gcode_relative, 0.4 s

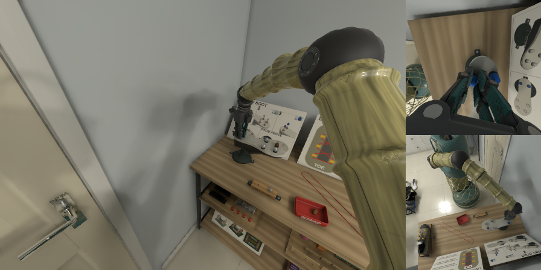R 900 82 177, 1 -1 -100, 77 -64 1, 13. Camera 134 30 672, 78 28 -56, 34 -94 0

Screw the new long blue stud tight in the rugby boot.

G91 G1 X0.9 Y0.4 Z-0.3 A0.3 B0.2 C0.0 S28.1
